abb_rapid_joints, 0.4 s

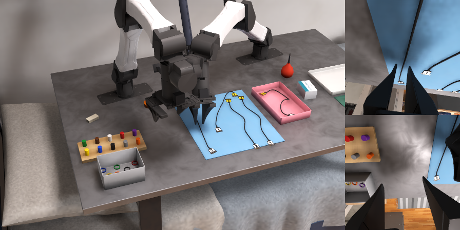R joints 1 21 79 76 90 -1, 400 -296 120, 7 0 -100, -3 100 0, 75. L joints 59 55 46 56 106 38, 361 -160 24, 43 -17 -89, 31 95 -4, 22. Camera 1390 -771 919, -72 36 -59, 45 89 -1
T_ROB_R: MoveAbsJ [0.7,20.8,78.9,76.1,90.0,-0.7], vmax, fine, tool0;
T_ROB_R: g_MoveTo 75.0;
T_ROB_L: MoveAbsJ [59.0,55.1,46.3,56.3,106.1,38.4], vmax, fine, tool0;
T_ROB_L: g_MoveTo 22.2;

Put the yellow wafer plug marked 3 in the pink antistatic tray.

T_ROB_L: MoveAbsJ [58.8,54.2,50.2,52.7,106.1,38.2], vmax, fine, tool0;
